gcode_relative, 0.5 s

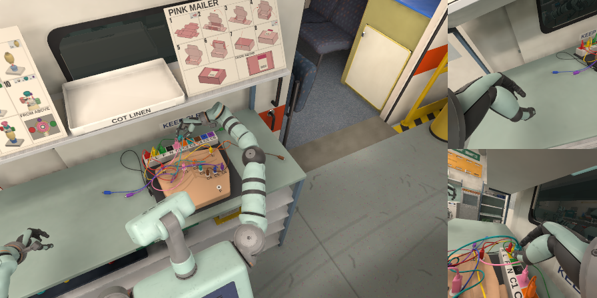R 705 -189 150, -24 68 -69, 62 66 43, 1, tips 15 31 104, 13 51 105, 6 38 53. L 428 363 200, 9 -41 -91, -98 -20 0, 16, tips 13 -19 104, 13 -59 105, 5 -36 62. Base. Camera -170 14 1096, 58 -28 -76, -44 -90 -2

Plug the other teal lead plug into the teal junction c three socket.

T1 G91 G1 X33.9 Y-51.5 Z-11.6 A-1.6 B22.3 C-21.6 S0.1
T1 M100 (thumb) 0.1 3.2 -1.5
T1 M100 (index) 0.8 -3.2 -2.3
